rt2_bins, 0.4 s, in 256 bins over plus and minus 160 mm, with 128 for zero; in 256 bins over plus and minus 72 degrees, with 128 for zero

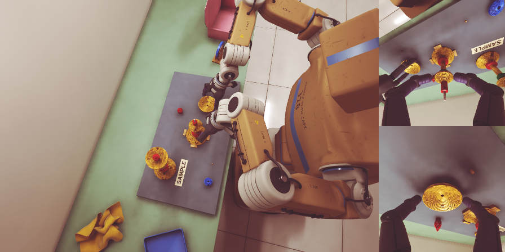R 435 -124 868, 33 13 -94, -37 93 0, 84, tips 0 -50 146, 0 51 146. L 428 42 987, 29 -16 -94, 49 87 0, 38, tips 0 30 132, 0 -25 133. Base. Camera 393 382 1853, 11 -37 -92, -99 -9 -8

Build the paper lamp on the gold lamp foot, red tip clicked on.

0 128 128 128 128 128 128 105 128 130 128 128 123 128 75 153 136 129 128 124 134 128 129 130 128 127 130 128 128 128
